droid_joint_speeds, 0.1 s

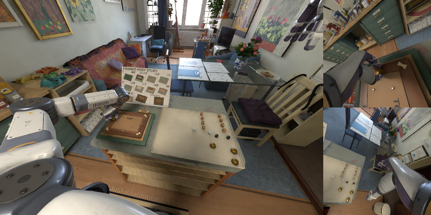R joints 125 30 -81 74 -94 98 -137, 591 -161 543, 0 0 -100, 100 0 0, 96, tips 15 -12 123, 21 106 124, 4 106 125, -13 107 122, -28 104 102. L joints 68 72 -83 92 59 -105 142, 447 546 61, 1 0 -100, 51 -86 0, 19, tips 15 -28 125, 24 -61 126, 6 -64 126, -10 -40 66, -22 -39 60. Torso joints 719. Base. Head 25 41. Camera 127 35 599, 68 32 -66, 42 -91 0

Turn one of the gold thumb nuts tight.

[0.00, 0.01, 0.00, 0.01, 0.00, 0.00, 0.00, 0.00, 0.000, 0.000, 0.000, 0.000, 0.000, 0.000, 0.000, 0.000, 0.000, 0.000, 0.000, 0.000, 0.000, 0.000, 0.000, -0.02, -0.07, 0.06, -0.13, 0.12, -0.09, 0.24, 0.83, 0.005, -0.032, -0.005, -0.004, -0.015, -0.006, 0.000, 0.014, -0.005, 0.000, 0.000, 0.000, 0.000, 0.000, 0.000, 0.000, 0.000, 0.000, 0.00, 0.00, 0.00]
